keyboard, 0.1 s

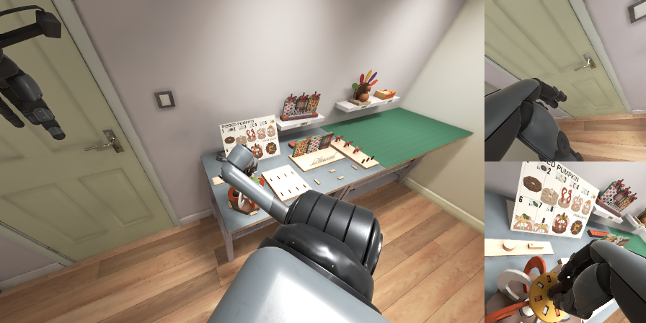R 21 533 527, 1 100 0, 39 -1 92, 18, tips 17 30 123, 25 65 125, 6 64 124, -13 42 57. L -390 154 294, 0 100 0, 81 0 -59, 96, tips 17 13 122, 29 -106 123, 6 -107 125, -18 -107 121. Camera 726, 0 65 76, 100 0 0

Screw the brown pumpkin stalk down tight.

R> r1 q11 z10 thumb 0 -4 0 index 0 3 0 middle 0 3 1 ring 0 0 4
